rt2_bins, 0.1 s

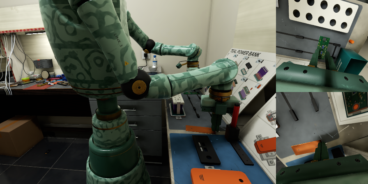R 439 -178 16, 0 0 -100, 96 -28 0, 0. L 483 228 51, 1 0 -100, 14 99 0, 22. Base. Camera 173 -648 338, -3 94 -33, 100 1 -6

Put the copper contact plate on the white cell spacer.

0 127 128 130 128 128 128 255 128 128 128 128 128 128 204 128 128 128
